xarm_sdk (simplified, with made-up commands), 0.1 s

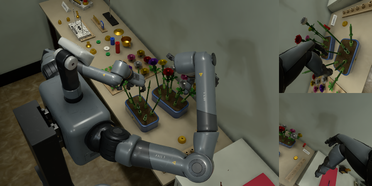R 500 -175 1366, 0 0 -100, 100 0 0, 96, tips 17 -13 122, 29 106 124, 6 107 125, -18 107 121. L 467 219 999, 6 34 -94, -84 52 14, 34, tips 17 -11 124, 26 -79 125, 6 -44 74, -13 -41 67. Base. Camera -193 -765 2333, 37 54 -76, 83 -56 1
right.set_servo_cartesian([500.1, -175.4, 1365.9, -179.9, -0.1, 90.0])
right.set_gripper_position(850)
right.move_thumb(16.8, -12.7, 121.9)
right.move_index(29.1, 105.9, 123.5)
right.move_middle(5.6, 107.0, 124.6)
right.move_ring(-18.0, 106.8, 121.1)
left.set_servo_cartesian([466.9, 219.4, 999.2, 171.7, 18.7, -124.5])
left.set_gripper_position(298)
left.move_thumb(17.2, -11.4, 123.7)
left.move_index(26.5, -79.3, 125.0)
left.move_middle(5.6, -43.8, 74.3)
left.move_ring(-13.1, -40.6, 66.6)
base.move(0.0, 0.0, 0.0)

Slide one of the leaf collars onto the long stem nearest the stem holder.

right.set_servo_cartesian([499.9, -175.4, 1366.0, -180.0, 0.0, 90.0])
left.set_servo_cartesian([460.9, 253.3, 997.1, 173.6, 18.6, -114.9])
left.set_gripper_position(289)
left.move_thumb(17.2, -12.2, 123.7)
left.move_index(26.5, -80.4, 125.0)
left.move_middle(5.6, -43.8, 74.4)
left.move_ring(-13.1, -39.6, 66.5)
